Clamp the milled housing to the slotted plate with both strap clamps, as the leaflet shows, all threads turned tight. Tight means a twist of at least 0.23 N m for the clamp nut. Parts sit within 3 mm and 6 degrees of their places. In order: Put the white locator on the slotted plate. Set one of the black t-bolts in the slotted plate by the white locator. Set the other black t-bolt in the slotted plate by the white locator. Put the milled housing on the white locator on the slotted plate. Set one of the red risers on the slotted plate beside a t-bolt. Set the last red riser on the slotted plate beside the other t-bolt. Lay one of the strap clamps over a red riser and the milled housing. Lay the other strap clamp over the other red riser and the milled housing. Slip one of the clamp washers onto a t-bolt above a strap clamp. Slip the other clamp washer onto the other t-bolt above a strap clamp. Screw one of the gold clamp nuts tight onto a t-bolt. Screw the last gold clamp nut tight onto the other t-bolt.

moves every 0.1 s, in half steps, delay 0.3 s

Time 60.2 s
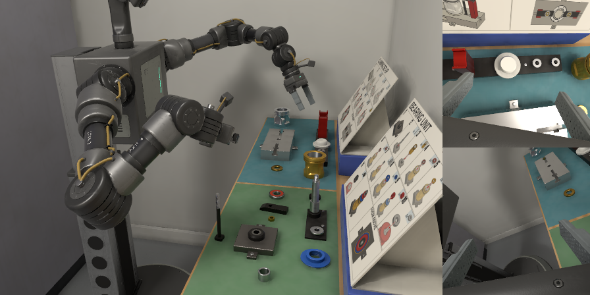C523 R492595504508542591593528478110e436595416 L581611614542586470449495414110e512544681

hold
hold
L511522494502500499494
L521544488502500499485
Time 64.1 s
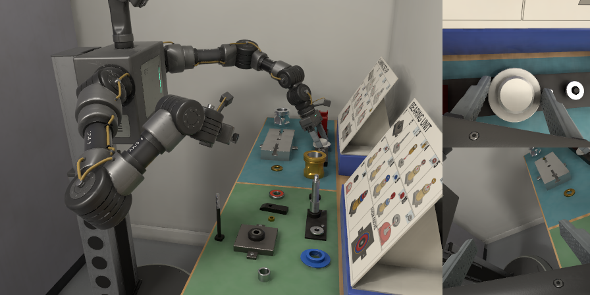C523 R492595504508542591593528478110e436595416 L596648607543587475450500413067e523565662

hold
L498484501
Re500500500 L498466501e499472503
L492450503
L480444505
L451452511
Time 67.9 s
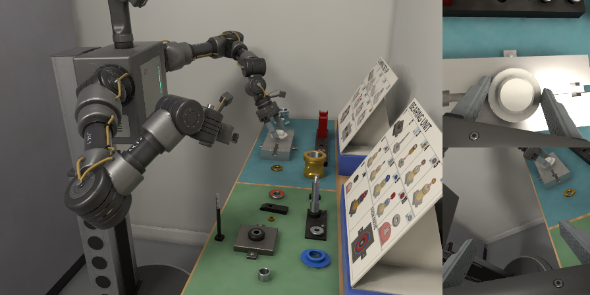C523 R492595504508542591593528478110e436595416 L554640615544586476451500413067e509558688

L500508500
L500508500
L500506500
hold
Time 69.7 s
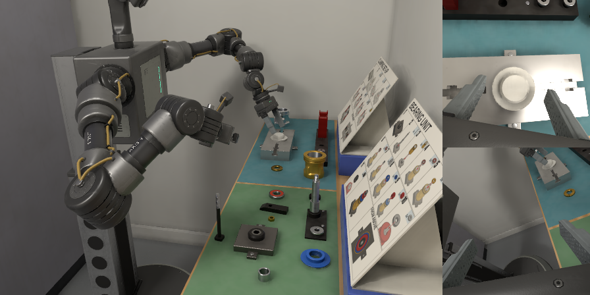C523 R492595504508542591593528478110e436595416 L553633616544586475451500413078e508553690

L500478500
L500492500
hold
hold
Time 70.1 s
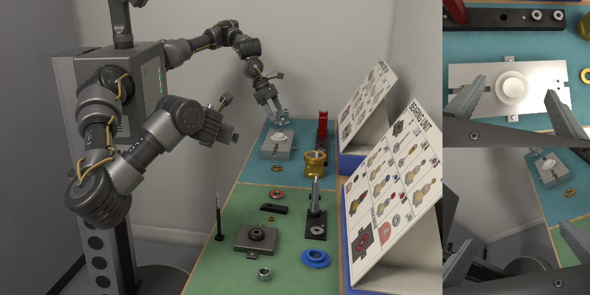C523 R492595504508542591593528478110e436595416 L552621617544586476451500413078e506545690

hold
B500500495
B500500485
B500500474
R499500496 L499500496 B500500464
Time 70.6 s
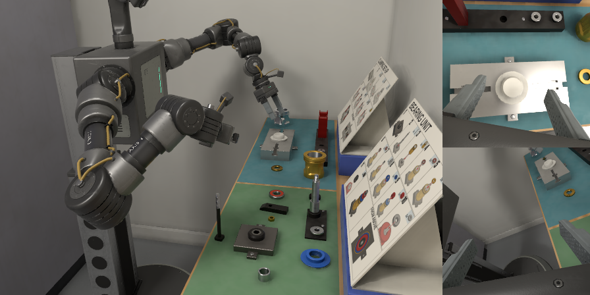C523 R492595504508542591593528478110e436595416 L552620617544587476451500413078e505545690

B500500454
L499500496 B500500446
B500500439
B500500433
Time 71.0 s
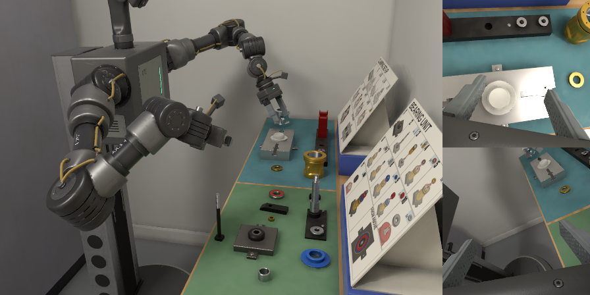C523 R487595498515542590592528472110e425595414 L555620606542587472445500417078e514545683

R497500499 L499498498 B500500428
L499498498 B500500425
B500500423
B500500422
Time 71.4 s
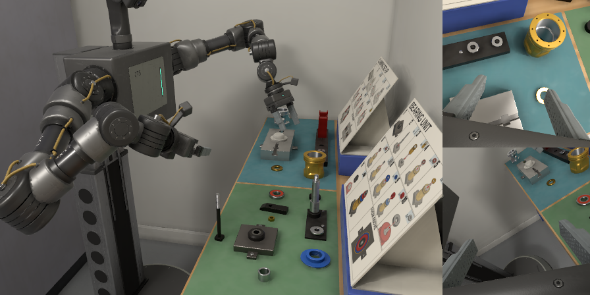C523 R473595485531542585585528455110e396595414 L559620578536587465430500428078e533545661

B500500422
L500500500 B500500425
B500500429
B500500433
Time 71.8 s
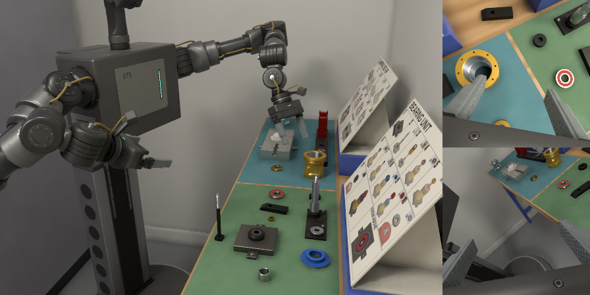C523 R451595471550542576572528437110e359595421 L557620542527587458415500447078e551545629

B500500441
B500500449
L501500504 B500500457
R503500501 B500500466
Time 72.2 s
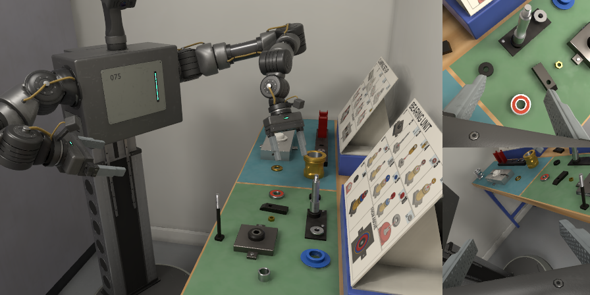C523 R428595464566541563556528422110e327595435 L547620509517587453406500467078e560545596

B500500476
L503500501 B500500486
R503498501 L503500503
hold
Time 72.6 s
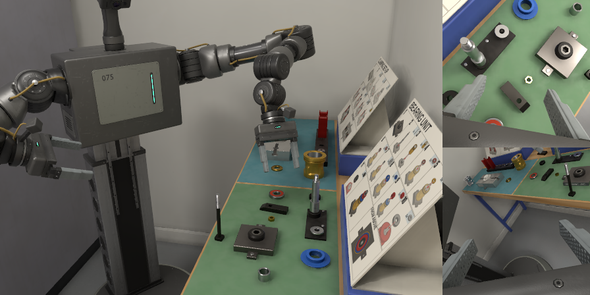C523 R413595463574541553545528415110e309595448 L537620491510587451402500480078e562545575

hold
hold
hold
L476502487500502500477
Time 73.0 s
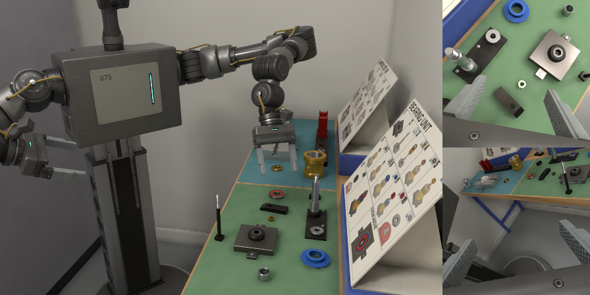C523 R411595463575542551543528414110e307595450 L536620488509587451402500482078e562545571

L452506473500502500460
L431508461502502499460
L416506456503504501460
L408504457503504501467e455482404
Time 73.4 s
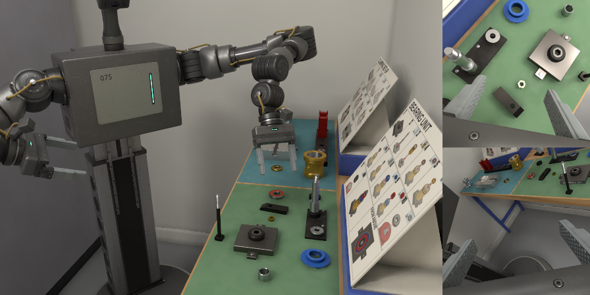C523 R411595463575542551543528414110e307595450 L534620488509586451401500483078e562545570

L405502462e446480403
L406506468500502500500e443486408
L407514472500504500500e441496413
L416526473503504501500e444506422
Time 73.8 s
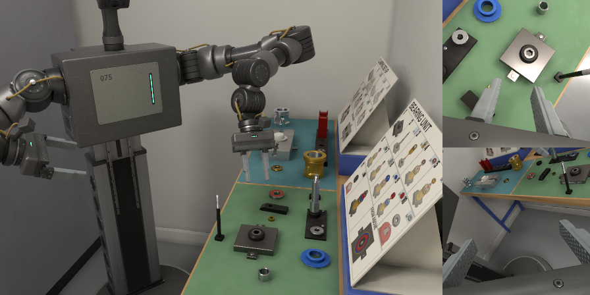C523 R411595462575542552543528414110e307595450 L518622479507587452401500485034e555542551

L427536473503504501500
L456538478
L483532483
L498520488
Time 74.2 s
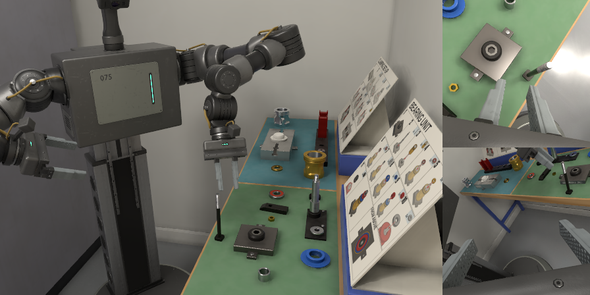C523 R411595463575542551543528414110e307595450 L498625472506588452401500487029e543541533

L501510496
L499504498
hold
hold
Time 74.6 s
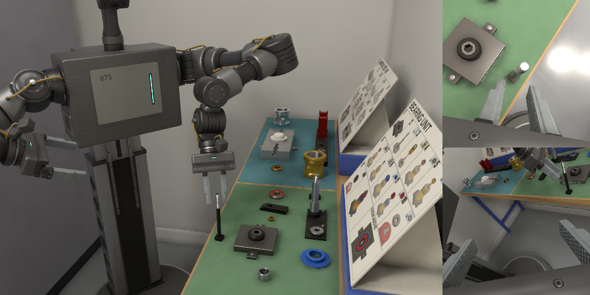C523 R411595462575542551543528414110e307595450 L492632468506588453401500488029e538546526

hold
hold
L504514492
L505530483500500500497
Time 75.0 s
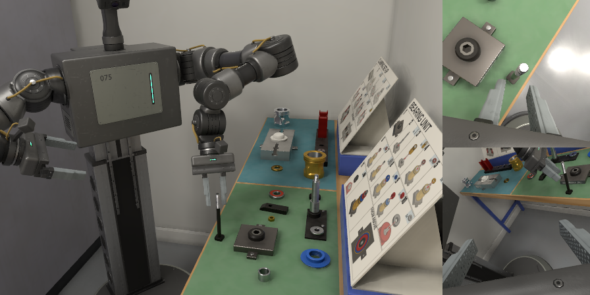C523 R411595462575542551543528414110e307595450 L492632467506588453401500488029e538547525

L504534482
L503530484
L502526487
L500524487498500501496
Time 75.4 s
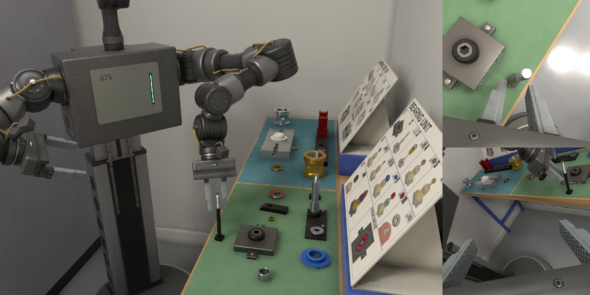C523 R411595463575542551543528414110e307595450 L493636465506588453401500488026e538549525

L502522487
L502522489
L502514493
hold
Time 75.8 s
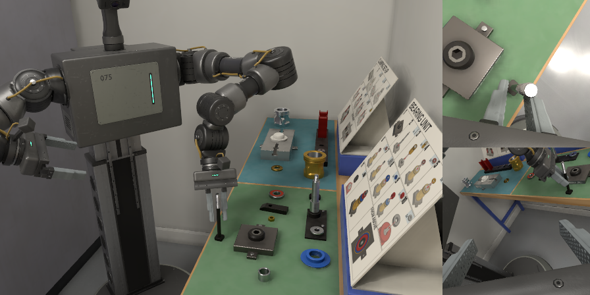C523 R411595463575542551543528414110e307595450 L493642462506588453401500488022e538555523

hold
L500498500500500500497
hold
L500500500
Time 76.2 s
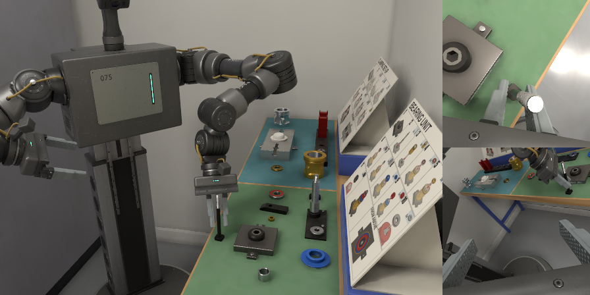C523 R411595462575542551543528414110e307595450 L493644461506588452401500488022e538558523

L500500500500500500481
hold
hold
hold
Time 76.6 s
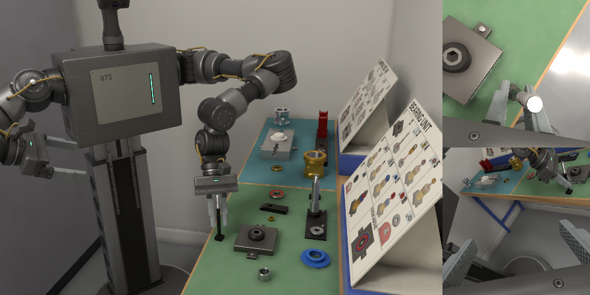C523 R411595462575542551543528414110e307595450 L493644461506588452401500488012e538557523

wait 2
L501482502
L503460501500498500500
L511436502500492500500
L523422505500484500500e498432511
L548422510500478500500
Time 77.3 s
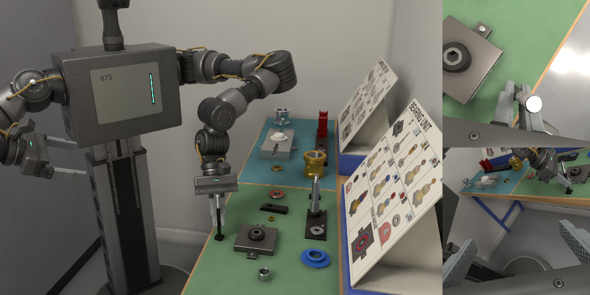C523 R411595462575542552543528414110e307595450 L493643461506588452401500488009e538557523

L570434517502478499500
L585446523502480499500
L592452524500482500500
L595454528500484500500
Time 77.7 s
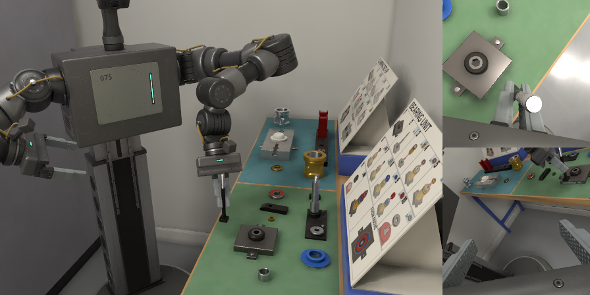C523 R411595462575541552543528414110e307595450 L499628462510588453402500478009e538545526

L591456529500484500500
L587454530499484498500e532474565
L587452535499484498500e527474565
L584450538500484500500e524474566
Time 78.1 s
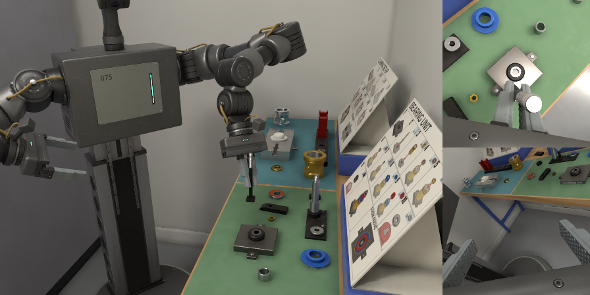C523 R411595462575542552543528414110e307595450 L518618467516588456406500465009e547538539

L582446539500484500500
L579444542500486500500e513466565
L577442543500486500500e506458564
L576440545500484500500e505464562
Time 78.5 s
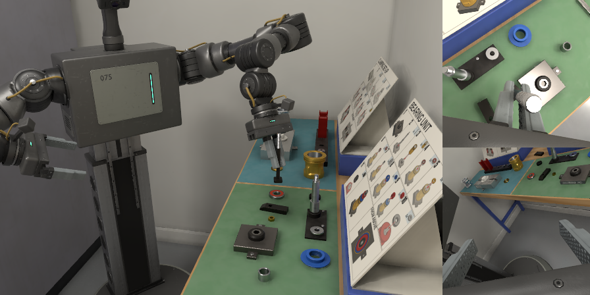C523 R411595462575541552543528414110e307595450 L536608474522588457411500454009e553533553

L572440546502482499500e501466557
L572444546502480499500e494462549
L566446542500478500500e490462542
L548460532499478498500e486466526
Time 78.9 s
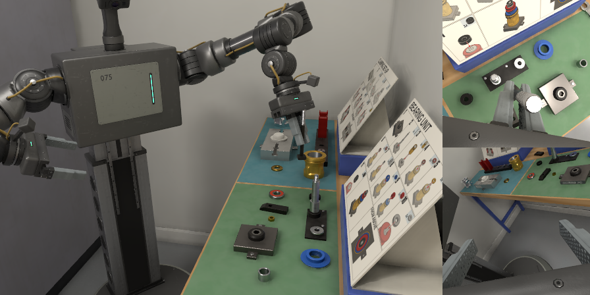C523 R411595463575542552543528414110e307595450 L552596484526588460416499445009e555526567

L529474521499480498500e487474511
L512488509e492484501
hold
hold
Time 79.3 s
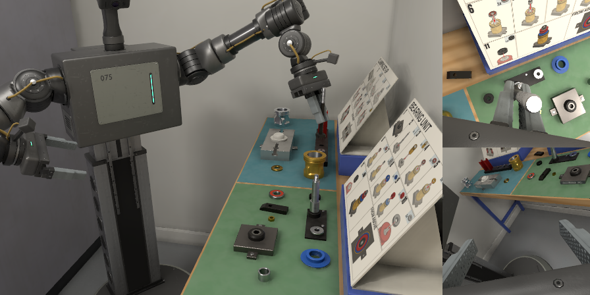C523 R411595463575542551543528414110e307595450 L566585492532588464426500433009e554519576

hold
L500500500500500500500
B505500500
L498498501 B517500500
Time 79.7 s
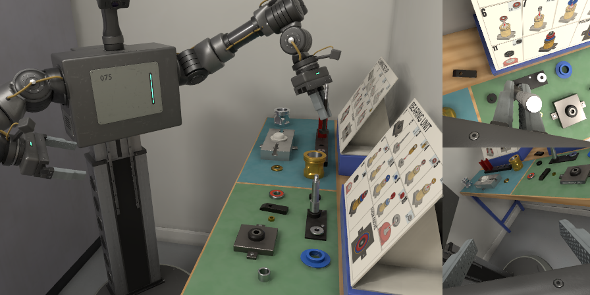C523 R411595462575542552543528414110e307595450 L567584493534588466429500430009e553517577

B532500499
B542500499
B542500500
B534500500
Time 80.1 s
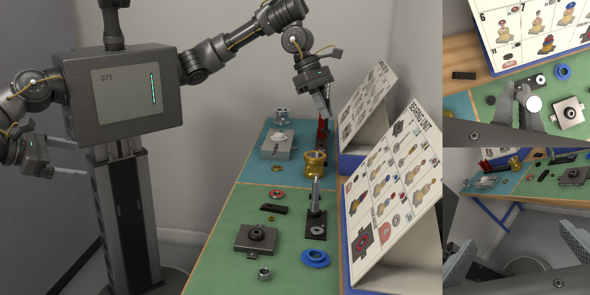C523 R413594460575542551543528414110e309595447 L569583491534587465429500430009e554517574

B518500500
B505500503
B499500510
B499500520
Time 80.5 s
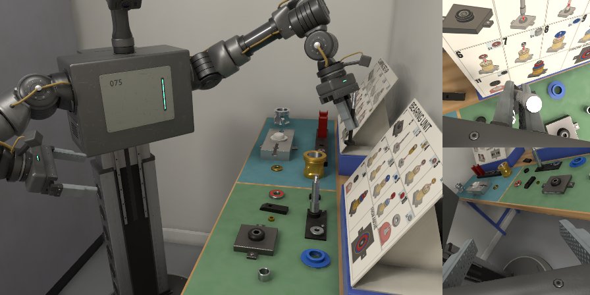C523 R423595443575542552543529415110e318595433 L580585474533588467429500430009e564517559

B500500530
L509508495 B500500538
R506502498 L506504500 B500500546
B500500552
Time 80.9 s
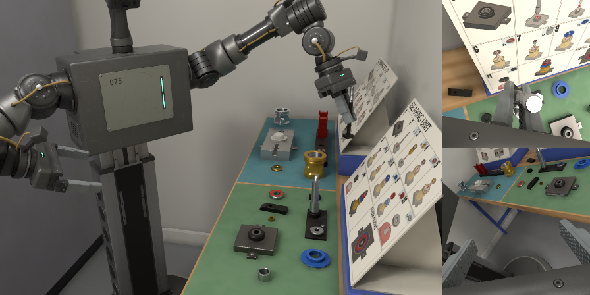C523 R426594445573541554547528416110e322595429 L581583483535588467432500427009e564517563

L496494508 B500500560
R501498502 B500500565
B500500571
B500500575
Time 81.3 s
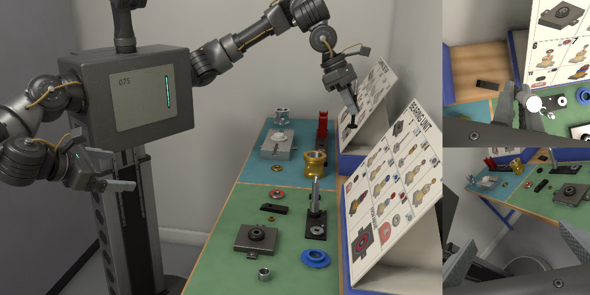C523 R443595447564542565558528424110e340595417 L590584507539588473444500417009e561517582

L499500504500498500500 B500500576
B500500579
B500500580
B500500579
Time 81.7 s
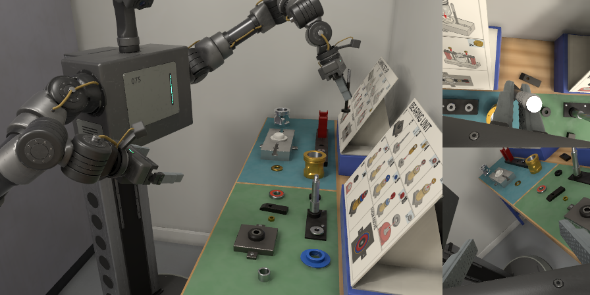C523 R466595455548542577574528439110e371595403 L596584546544588482463500407009e552517612

R500500500 B500500578
B500500577
B500500574
B500500568
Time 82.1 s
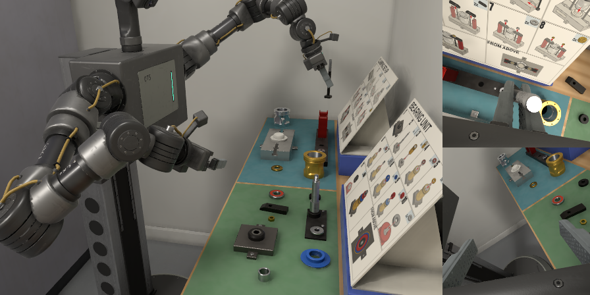C523 R488595469528542587586528458110e409595396 L592584589547588494488500401009e533517643

L499498498 B500500563
B500500556
B500500550
L499498498 B500500541
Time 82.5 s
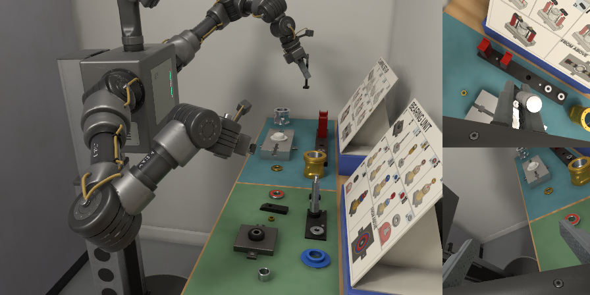C523 R504595487508542591593528478110e444595397 L580584627548588505510500400009e510517666

B500500533
R499500496 B500500525
R499500496 L501498497 B500500516
R499500496 L502498495500502500500 B500500507
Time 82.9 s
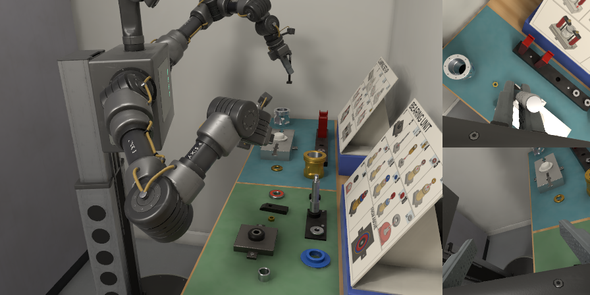C523 R513595499495542591596528492110e468595403 L568584649546588511524500403009e491517679

hold
hold
hold
hold
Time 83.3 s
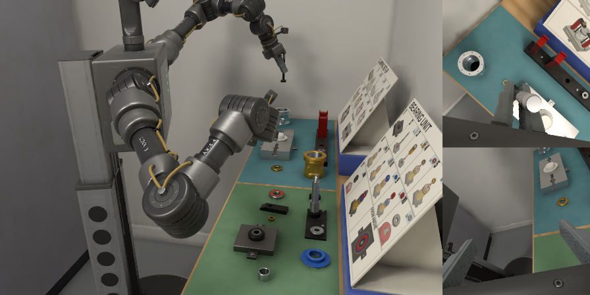C523 R515595503492542591596528496110e475595406 L564584655546588513527500404009e484517682

L500526500
L499558498
L499584496
L499596496
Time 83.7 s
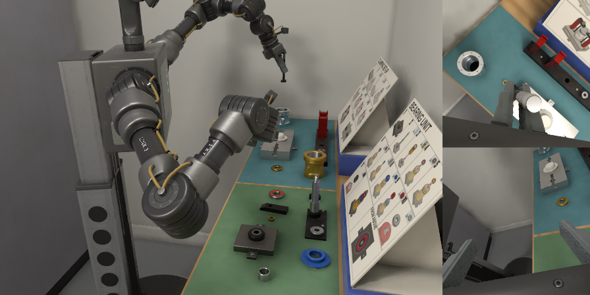C523 R515595503492542591596528496110e475595406 L564584654546588513527500404009e484517682

L499602496e524548508
L499602496e524548506
L498600494e523550505
L499596496
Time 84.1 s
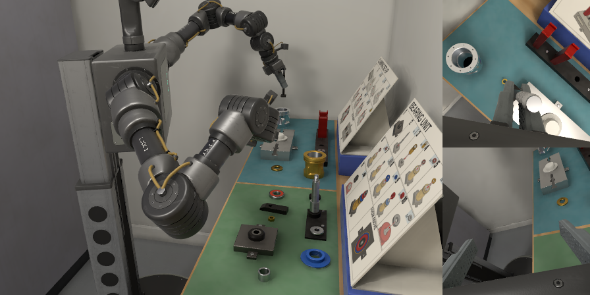C523 R515595503492542591596528496110e475595406 L564603653546588513527500404009e488525684

L499574498e515552507
L499550498e510548509
L497528499
L498514501
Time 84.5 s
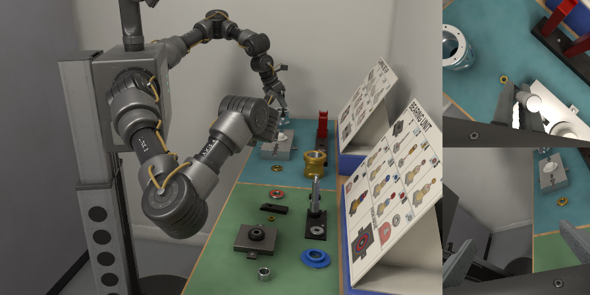C523 R515595503492542591596528496110e475595406 L564623653546588513527500404009e494536685

hold
hold
hold
hold
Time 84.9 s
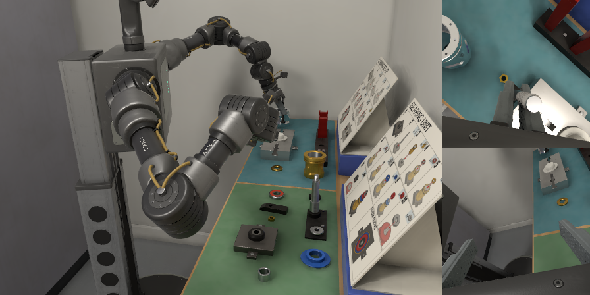C523 R515595503492542591596528496110e475595406 L564629653546588513527500404009e495543686

hold
hold
L498498501
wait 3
L499518498
L499536498500502500500
L499544498
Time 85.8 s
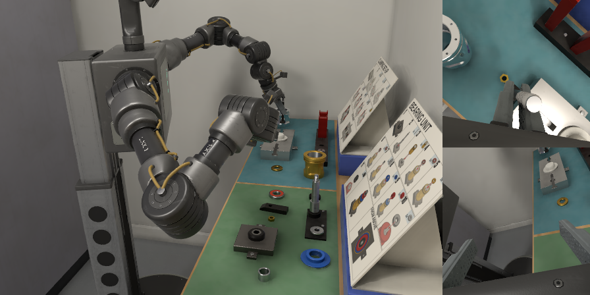C523 R515595503492542591596528496110e475595406 L563629653546588513527500404009e495543686

L499538496
L497524492
L496512489
L497504491
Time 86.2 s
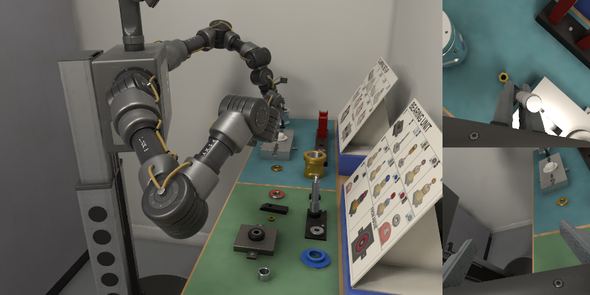C523 R515595503492542591596528496110e475595406 L564636652546588512526500403009e496546686

hold
hold
hold
L499498498
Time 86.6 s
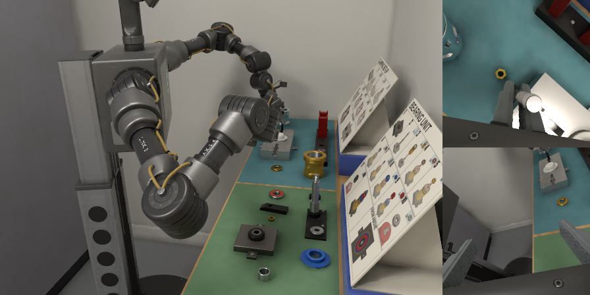C523 R515595503492542591596528496110e475595406 L563639651546588512526500403009e498549685

L498498494
L497498492
L497500492
L498500494
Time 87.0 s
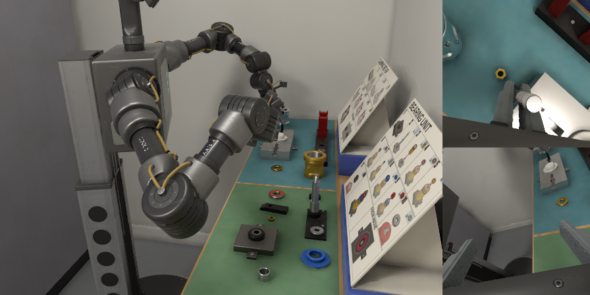C523 R515595503492542591596528496110e475595406 L563639650546588512526500403009e498549685

L499502496
hold
L499502496
hold
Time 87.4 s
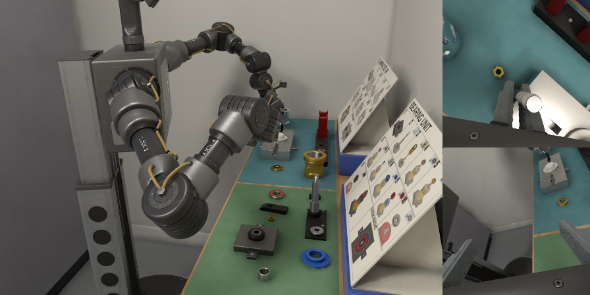C523 R515595503492542591596528496110e475595406 L563639649546588513526500403009e499548684

hold
L497500497
L496500495
L497500491500500500500
L495498487
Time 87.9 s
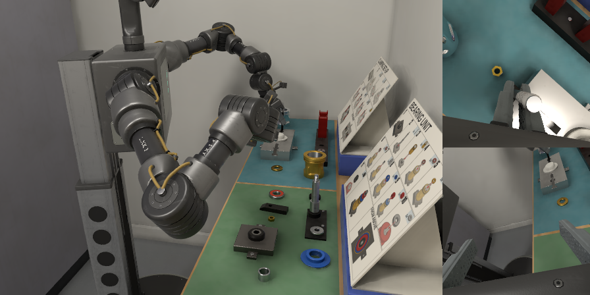C523 R515595503492542591596528496110e475595406 L563639649546588513526500403009e499549684

L493498487
L497498491
L495498493
hold
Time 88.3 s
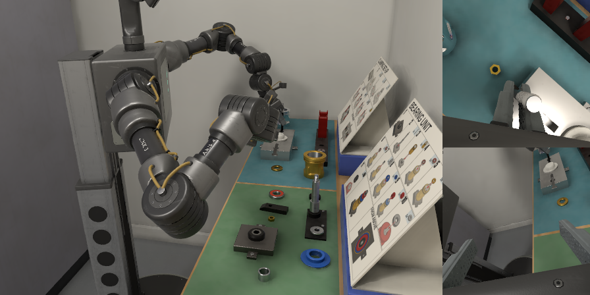C523 R515595503492542591596528496110e475595406 L562639647547588513526500403009e500549683

hold
hold
L493498487
L491498474
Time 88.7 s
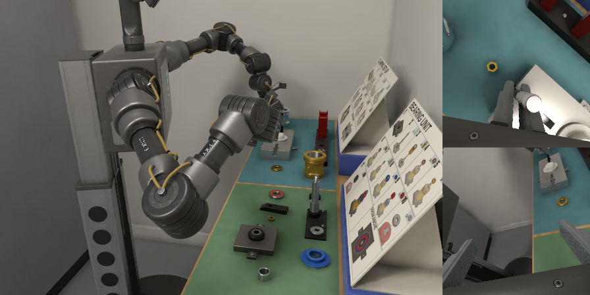C523 R515595503492542591596528496110e475595406 L562639646547587513526500404009e500548683

L489498468
L489498468
L488498466e521490471
L489498468499498503500
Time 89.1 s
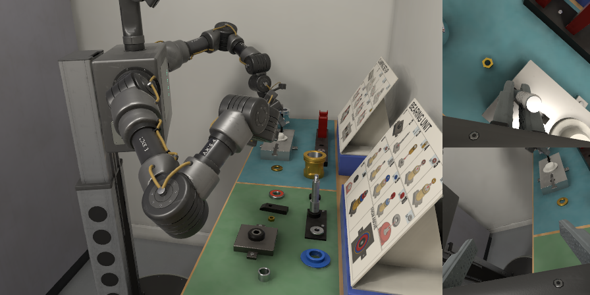C523 R515595503492542591596528496110e475595406 L561639642547587513526500404009e502548681

L489498468
L487500471
L491500474
L491498482
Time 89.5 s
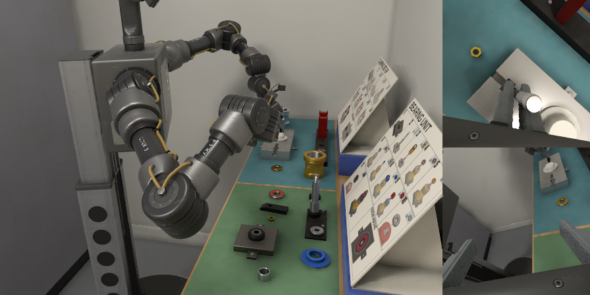C523 R515595503492542591596528496110e475595406 L559639636546588513527500404009e506547676

L493498486
L494500489
L495500493
hold
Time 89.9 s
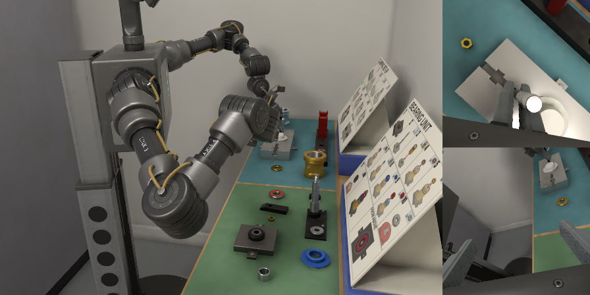C523 R515595503492542591596528496110e475595406 L558639631546588513527500404009e509546672

hold
L497500499500500500510
hold
hold
L497498499
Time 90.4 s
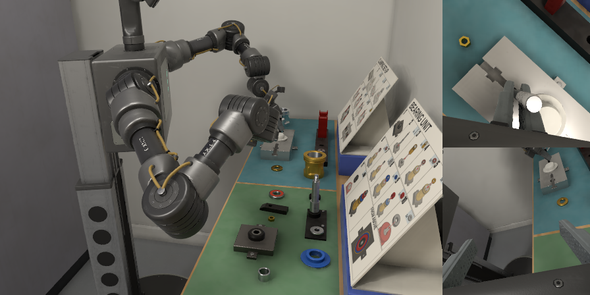C523 R515595503492542591596528496110e475595406 L558639630546588513527500404009e509546671

L490490497
L475476494
L465466491
L465464491
